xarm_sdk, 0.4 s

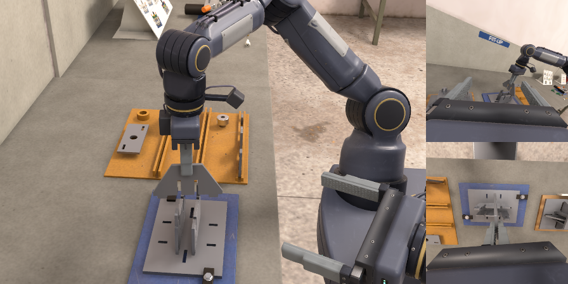R 453 42 194, -1 0 -100, -12 99 0, 5. L 262 310 323, 88 -47 -7, -44 -86 26, 110. Base. Camera 356 801 736, 5 -84 -54, -100 -7 2
right.set_servo_cartesian([452.8, 41.6, 193.8, -179.8, -0.5, -173.0])
right.set_gripper_position(42)
left.set_servo_cartesian([261.9, 309.8, 322.6, 105.2, -74.3, 47.0])
left.set_gripper_position(850)
base.move(0.0, 0.0, 0.0)

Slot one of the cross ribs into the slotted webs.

right.set_servo_cartesian([452.8, 54.2, 154.5, -180.1, -0.5, -179.6])
right.set_gripper_position(0)
left.set_servo_cartesian([262.0, 309.9, 322.5, 105.1, -74.3, 47.1])
base.move(0.0, 0.1, 0.0)
